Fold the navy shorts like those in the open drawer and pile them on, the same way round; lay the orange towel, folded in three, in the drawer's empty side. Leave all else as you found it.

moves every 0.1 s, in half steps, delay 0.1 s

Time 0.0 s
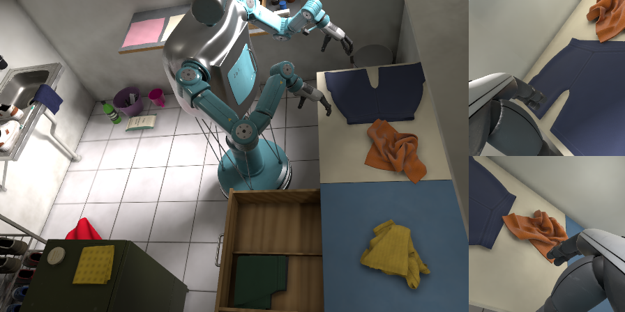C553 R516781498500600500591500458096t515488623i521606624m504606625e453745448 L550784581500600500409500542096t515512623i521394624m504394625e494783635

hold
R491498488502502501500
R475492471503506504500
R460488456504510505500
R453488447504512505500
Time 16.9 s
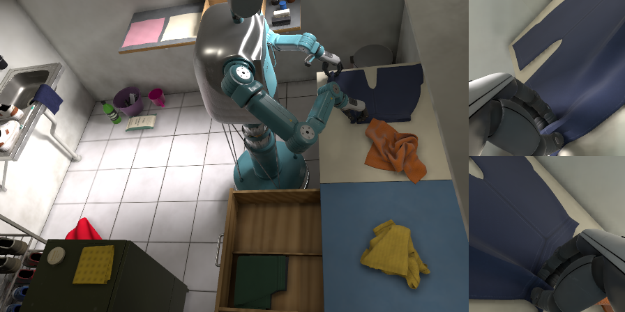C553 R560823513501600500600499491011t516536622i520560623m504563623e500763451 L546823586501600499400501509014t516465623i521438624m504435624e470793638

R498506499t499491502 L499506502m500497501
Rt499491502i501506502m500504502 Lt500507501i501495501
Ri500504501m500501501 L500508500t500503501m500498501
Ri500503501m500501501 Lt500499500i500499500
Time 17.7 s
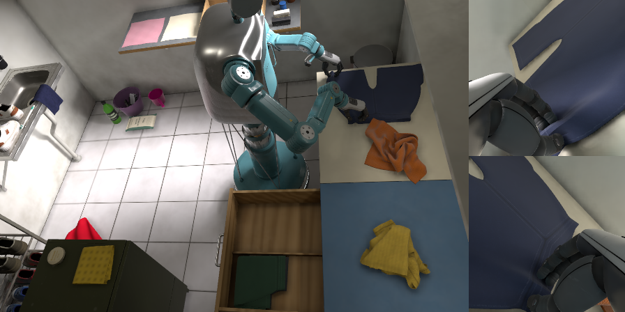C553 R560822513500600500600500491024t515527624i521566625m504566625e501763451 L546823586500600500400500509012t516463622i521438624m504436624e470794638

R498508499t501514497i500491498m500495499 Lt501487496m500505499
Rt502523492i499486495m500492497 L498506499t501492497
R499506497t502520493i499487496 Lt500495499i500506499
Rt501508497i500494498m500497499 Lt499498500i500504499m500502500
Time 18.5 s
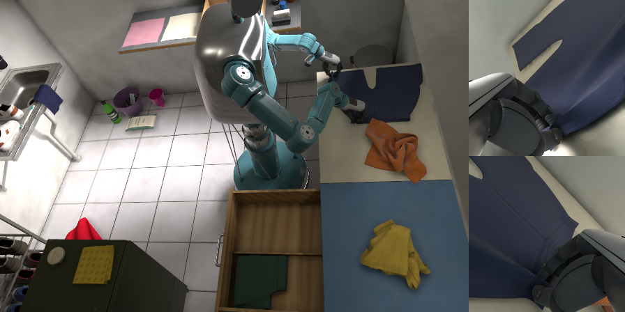C553 R559823513500600500600500491004t516539622i521558624m504560624e500763451 L546823586501600499400501509005t517460622i521441624m504439624e470793638

Rt500497501i500501501m500501501
Lt499502501i500498501
R498508499t499495502i500503501m500502501 Lt499503501m500499501
Rt499498501i500501501m500501501 Lt499501500i500499500
Rt500504499i500498499m500499500 L500506500t500495499i500502500m500501500
Rt501510497i500494498m500497499 Lt501491497i500505498m500502499
Rt501508497 Lt501491497
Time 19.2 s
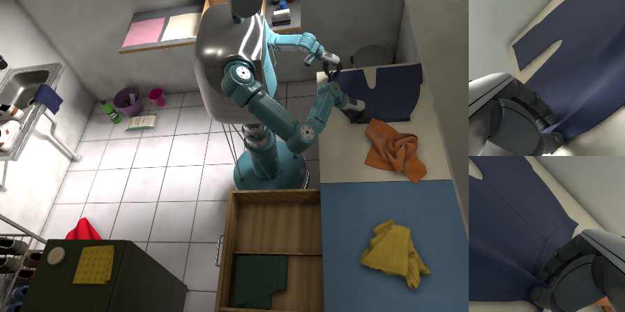C553 R559823513501600500600499491007t516537623i521558625m504560624e500763451 L546823586500600499400501509009t515464624i521441625m504439625e470794638

R498506499t501514495i500491497m500496499 Lt501486495i499509497m500505499
R498506499t502518492i499487495m500494498 Lt502481492i499512495m500507498
Rt504529485i499480491m501490496 Lt503472485i499520491m500511496
Rt504531483i499479490m501490495 L499508502t503470483i499522490m501510495
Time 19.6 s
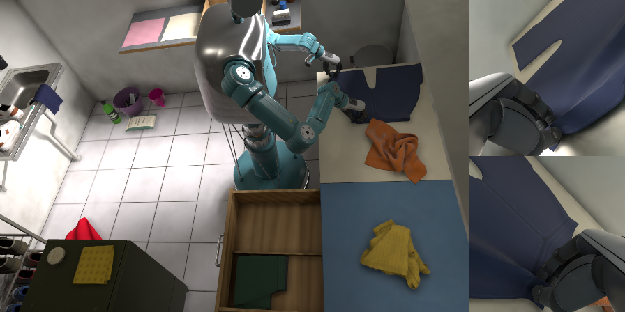C553 R559823513500600500600500491002t516540622i521557624m504558624e500763451 L546823586500600499400500509000t517458622i521443624m504442624e470794638

R499508497t505533482i500478489m501489495 Lt504469482i500523489m501510495
Ri502477489 Lt506468482i502524489
Rt505533481m500489495
R500508500t505534481i499476488m500488495 L498506499t504468481i498525488m500509496
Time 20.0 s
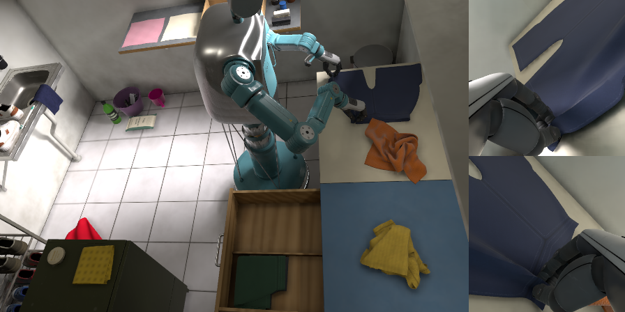C553 R559823513501600500600499491001t516540622i521557624m505557624e500763451 L546823586501600499400501509000t517457622i521443624m505444623e470793638

Lm500510496
Lt504467481
Ri499475488m499487494 Lm500510495
Li497525487
Li497526487
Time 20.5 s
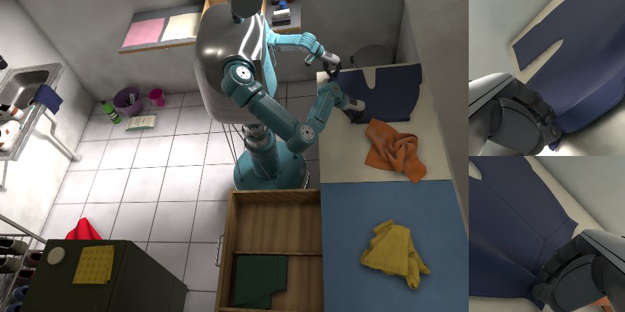C553 R559823513501600500600499491001t516540623i520556624m503557624e500763451 L546823586500600499400501509000t517457622i522443625m504445624e470793638

Rt505535480i499475487 Lt504466480m501510495
Rt505536480
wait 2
R496502500 L497500501501500503500i498527487m501510495
R491494500500500504500m502487494 L493490501502500505500
R488488501i498474487 L493480501502500505500
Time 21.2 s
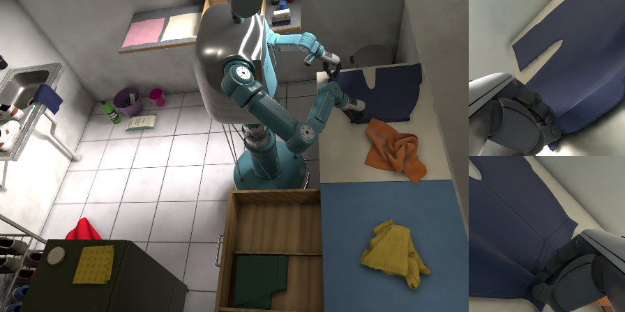C553 R559823513500600500600500491001t516540623i521556625m503556624e500763450 L545823586500600499400500509000t517456622i521443625m504445624e470794638

R487484500500500504500 L491474500502500505500t504465479i498527486m501510495
R486482501500500504500 L491472500502500505500
R486480501500500504500 L493470501501500507500
R484478500500500504500t505537479i498474486m501486493 L493468501501500507500
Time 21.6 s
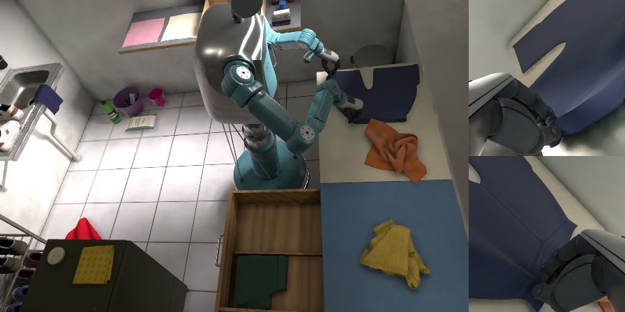C553 R556819513497600500600503491001t516540623i521556625m504556625e500761449 L543817586495600501401495509000t517457623i521443625m505446624e474794636

R484478500500500504500 L493466501501500507500
R483480502501500507500 L493466501502500508500
R481480501500500509500 L493466501501500510500
R481480501500500509500 L493466501501500512500
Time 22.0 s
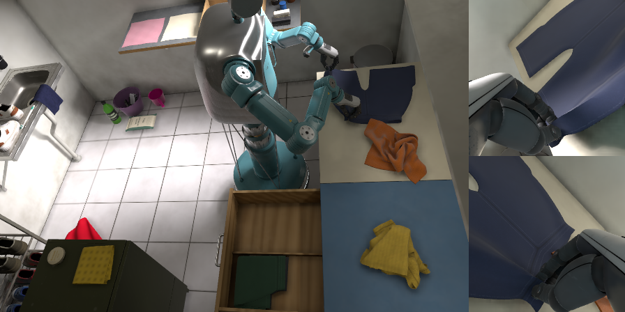C553 R553815513494600500599506491001t516540623i521556625m505556625e501760448 L541811586491600501401491509000t517457623i522443625m505446624e477793635

R481480501501500510500 L493466501501500512500
R481480501501500510500 L493464501501500512500
R480480503500500509500 L496464498501500510500e545486497
R480482503500500509500 L496466498501500510500e580450557
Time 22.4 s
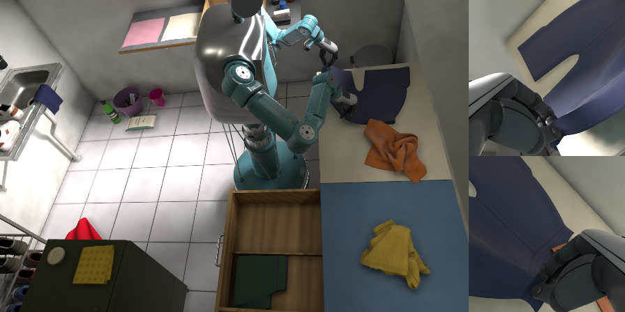C553 R548810514486599501599514491001t516540623i521556625m505556625e501758447 L539802586482598501402482509000t517457623i522443625m505446624e486792632

R480484503501500507500 L495468502502500513500e593426584
R480484503501500507500 L494470506502500513500e578426570
R481484501500500509500 L495470502501500512500e562436545
R481486501501500510500 L496470500499500511500e551444532
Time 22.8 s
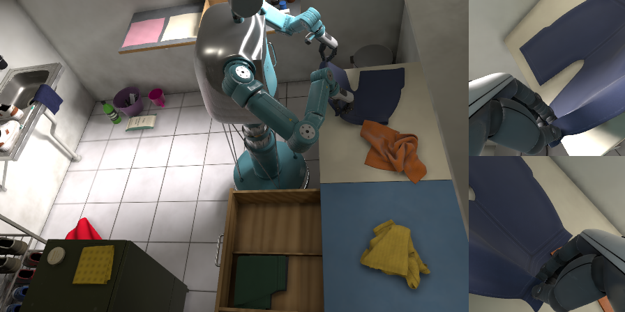C553 R544807514482598501598518491001t516540623i521556625m505556625e502757447 L538796586476597503404475509000t517457623i522443625m505446624e500781644

R483488502501500507500 L497472501500498509500e541448525
R483488502502500505500 L497474501500498509500e534456516
R484488500502500505500 L497478501500500509500e526466512
R491494500 L498488499e515480506
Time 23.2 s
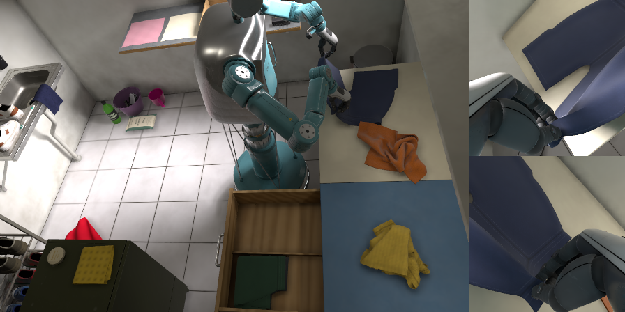C553 R540804515476597502597524491001t516540623i521556625m505556625e502756447 L537790586469595503405469508000t517457623i522443625m505446624e509770649

Ri498473486
L500500500
Lm500510494
hold
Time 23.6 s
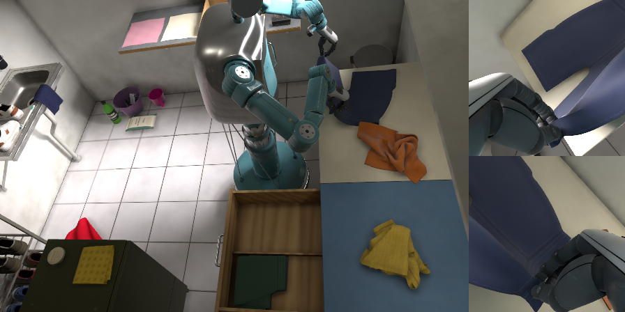C553 R538803515475597502596525491001t517540623i522556625m505556625e502756446 L537788586467594503406467509000t517457623i522443625m505446624e511767650

hold
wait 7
R502500505 L502496505
R501498510 L503494511e501484514
R501498514499500502500 L504494514e503478520
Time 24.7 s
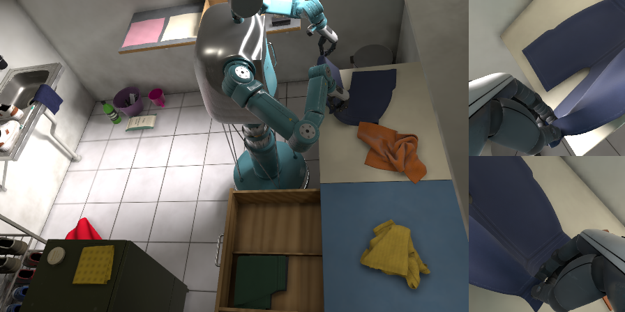C553 R539803516475597502596525491001t517540623i522556625m505556625e503756447 L537788587467594503406467509000t517457623i521443625m504446624e511766651

R500498516 L503494515501500503500e502478522
R502498517 L505492516e500478521
R502498517 L507492517e500478521
R502498517 L505492516499500502500e498480520
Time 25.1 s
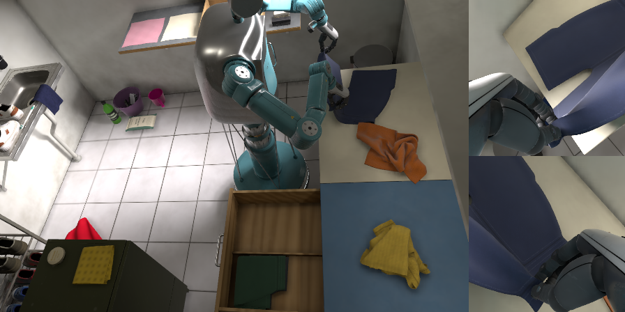C553 R539803519474597502596526491001t517540623i522555625m505556625e505757451 L538786591466594504406466509000t517457623i521443625m504446624e512761656

R502498517501500503500 L503492515e498478520
R501496514 L504494514e499478518
R501498512 L503496511e499482515
L502496508e500488509
